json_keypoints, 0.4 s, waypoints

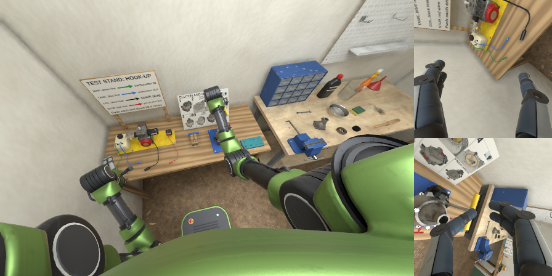R 712 -252 1183, 55 -60 -59, 39 -44 81, 22, tips 0 -20 145, 12 19 147, -12 19 147. L 424 386 1148, 69 33 -65, -58 -28 -76, 126, tips 0 75 145, 12 -74 147, -12 -74 147. Base. Head -12 58. Camera 101 -13 1833, 52 -11 -85, -21 -98 0
{"right": {"points": [646.4, -180.6, 1253.7, 703.6, -243.0, 1166.2, 720.1, -261.3, 1199.9], "thumb": [0.0, -20.2, 145.2], "index": [11.5, 18.5, 146.6], "middle": [-11.5, 18.8, 147.0]}, "left": {"points": [341.6, 346.3, 1225.4, 381.8, 365.3, 1092.1, 466.8, 406.2, 1203.6], "thumb": [0.0, 75.2, 145.4], "index": [11.5, -74.1, 146.5], "middle": [-11.5, -74.1, 146.5]}, "base": [0.0, 0.0, 0.000], "head": [-0.208, 1.014]}

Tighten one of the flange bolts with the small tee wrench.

{"right": {"points": [598.3, -280.2, 1252.9, 682.2, -265.0, 1165.8, 706.1, -260.0, 1199.9], "thumb": [0.0, -19.7, 145.2], "index": [11.5, 18.6, 146.5], "middle": [-11.5, 18.9, 146.9]}, "left": {"points": [341.7, 345.7, 1225.5, 381.7, 364.8, 1092.3, 466.8, 405.7, 1203.7]}, "base": [0.1, 0.0, 0.000]}
